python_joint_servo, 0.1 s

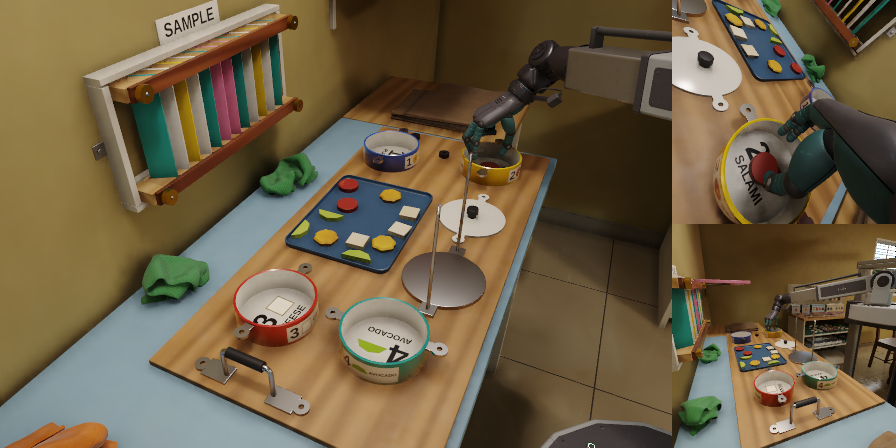R joints 70 79 168 38 -74 -87, 377 -563 67, 0 0 -100, 99 15 0, 53, tips 15 14 122, 24 81 123, 6 81 123, -9 31 78, -18 32 70. Torso joints 694. Base. Camera 629 539 640, 8 -81 -58, -100 -8 -2
arm.servo_j([1.215, 1.375, 0.168, 0.655, -1.298, -1.526])
arm.gripper.move(0.053)
arm.move_thumb(0.015, 0.014, 0.122)
arm.move_index(0.024, 0.081, 0.123)
arm.move_middle(0.006, 0.081, 0.123)
arm.move_ring(-0.009, 0.031, 0.078)
arm.move_little(-0.018, 0.032, 0.070)
torso.move(0.694)
base.move(0.000, 0.000, 0.000)

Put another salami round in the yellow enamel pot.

arm.servo_j([1.148, 1.393, 0.163, 0.651, -1.284, -1.474])
arm.gripper.move(0.058)
arm.move_thumb(0.015, 0.011, 0.122)
arm.move_index(0.024, 0.084, 0.123)
arm.move_middle(0.006, 0.084, 0.123)
